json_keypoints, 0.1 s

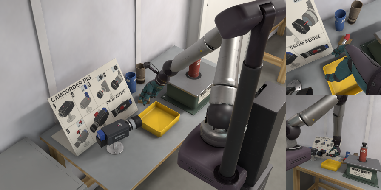R 513 -104 117, 7 64 -76, 66 -61 -45, 70, tips 15 4 124, 24 89 125, 7 90 126, -10 40 66, -21 39 59. Camera -327 972 1298, 47 -60 -64, -78 -62 0
{"arm": {"points": [504.3, -180.9, 208.6, 483.4, -76.4, 137.2, 542.8, -131.3, 96.8], "thumb": [14.9, 3.9, 124.1], "index": [23.8, 89.0, 125.4], "middle": [6.5, 89.6, 125.6], "ring": [-9.8, 40.1, 65.8], "little": [-21.5, 39.1, 59.3]}}

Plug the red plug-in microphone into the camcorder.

{"arm": {"points": [527.9, -190.5, 222.3, 508.3, -100.9, 132.8, 563.7, -165.1, 101.9], "thumb": [15.1, 3.1, 124.7], "index": [23.8, 88.8, 125.4], "ring": [-9.8, 40.1, 65.4], "little": [-21.3, 39.1, 59.3]}}
